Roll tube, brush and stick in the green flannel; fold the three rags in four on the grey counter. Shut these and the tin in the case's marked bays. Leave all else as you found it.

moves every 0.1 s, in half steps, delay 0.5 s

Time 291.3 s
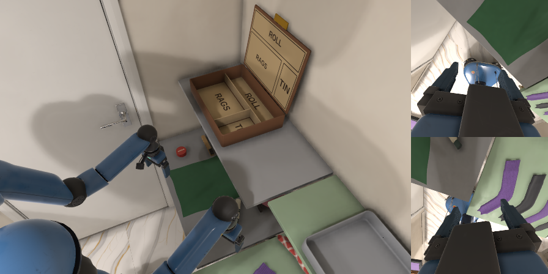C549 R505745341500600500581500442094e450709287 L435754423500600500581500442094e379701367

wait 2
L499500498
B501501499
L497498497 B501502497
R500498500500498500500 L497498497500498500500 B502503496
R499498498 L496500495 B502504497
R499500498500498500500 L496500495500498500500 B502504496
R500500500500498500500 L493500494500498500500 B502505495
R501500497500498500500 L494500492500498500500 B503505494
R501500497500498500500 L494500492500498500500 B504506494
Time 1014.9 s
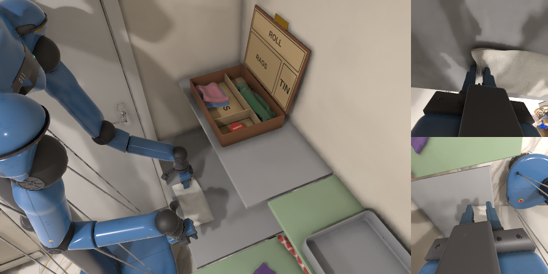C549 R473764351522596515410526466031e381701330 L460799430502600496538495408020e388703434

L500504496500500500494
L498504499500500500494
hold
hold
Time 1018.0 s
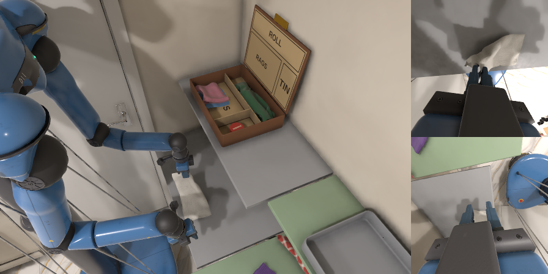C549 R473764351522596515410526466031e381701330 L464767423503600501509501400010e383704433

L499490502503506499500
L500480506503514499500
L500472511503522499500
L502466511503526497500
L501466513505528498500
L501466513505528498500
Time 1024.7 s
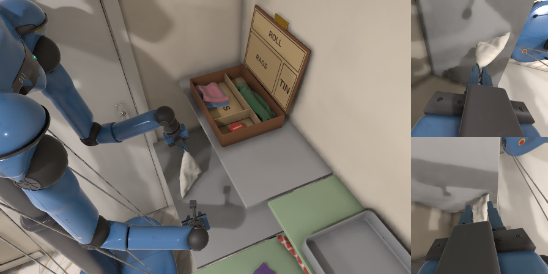C549 R475769376487572568405509472038e405705334 L465740439521597509409523465010e376705434

R507514554525494514503
R506516550523496513500
R504514545519496512500
R504512534514496508500
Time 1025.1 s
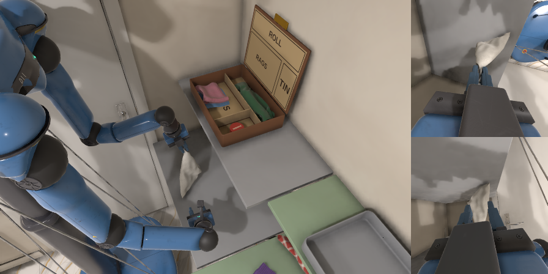C549 R477772387476556580405505468038e417705334 L465740439521597509409523465010e376705434

R502508522509498505500
R498502510
hold
L498498499
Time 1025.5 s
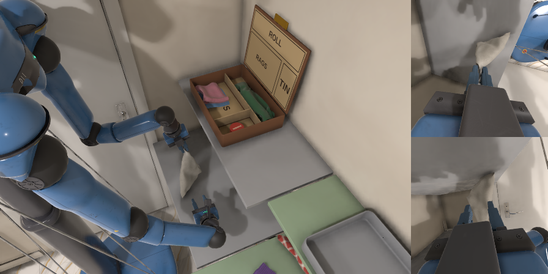C549 R478775398468537587406501465038e435701338 L465740439521597509409523465010e376705434

R496500499
hold
hold
hold
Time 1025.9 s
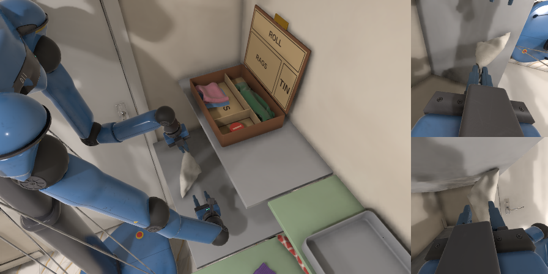C549 R479776403466531589407500464041e451694342 L466740439521597509409522465010e376705434

hold
R498496499502500501500 L496490499502506501500
R495490496 L494480498504512500500
R494484493502500501500 L493472497505518498500
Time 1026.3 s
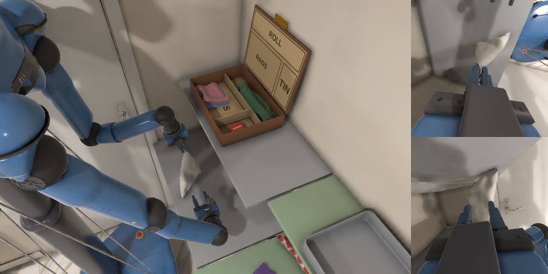C549 R478776402466531589407500464041e450694342 L465740439521597509409523465010e376705434

R490482492502500501500 L490468498505522498500
R492482493504500501500 L490466498506524500500
R491484495504500501500 L492470499506524500500
R493486495 L496476499507524498500
